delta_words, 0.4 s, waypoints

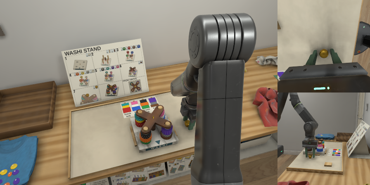R 208 706 544, 0 100 0, 24 0 -97, 45. Base. Camera 741, -2 68 73, 100 3 0

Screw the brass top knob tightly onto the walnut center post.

R right 0 tipaway 0 close 26 B500500500
